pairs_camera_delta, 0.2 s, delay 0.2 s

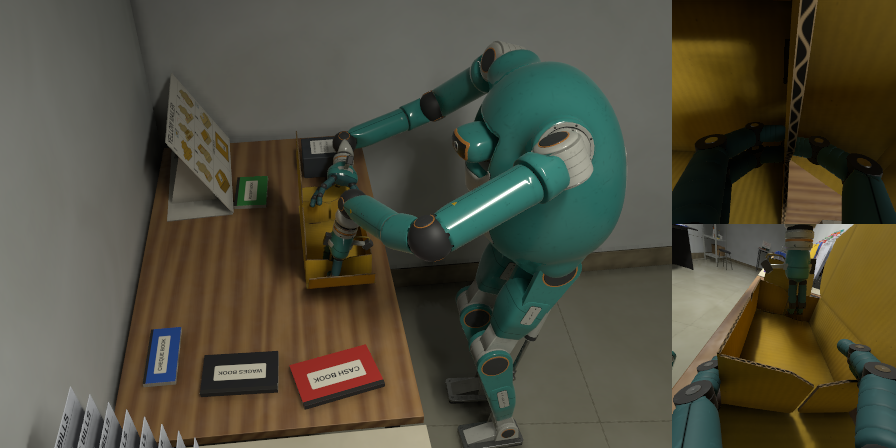R 13 -45 1952, -5 84 -55, -95 -22 -24, 126, tips 0 -70 147, 12 66 148, -12 79 143. L -18 131 1795, -26 76 60, 8 63 -77, 0, tips 0 10 128, 12 -5 130, -12 -5 129. Base. Camera 1238, -3 -78 -62

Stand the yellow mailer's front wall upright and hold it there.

R: position x=+0 y=+11 z=+11 rotation rx=+0.2 ry=+3.0 rz=-3.4 grip=-21 thumb thumb_x=+0 thumb_y=+8 thumb_z=+3 index index_x=+0 index_y=-4 index_z=+1 middle middle_x=+0 middle_y=-17 middle_z=+6 | L: position x=+2 y=+8 z=+5 rotation rx=-0.2 ry=+0.5 rz=-0.5 thumb thumb_x=+0 thumb_y=-11 thumb_z=-6 index index_x=+0 index_y=+9 index_z=-5 middle middle_x=+0 middle_y=+9 middle_z=-5 | base forward=+0 left=+0 turn_left=+0.0
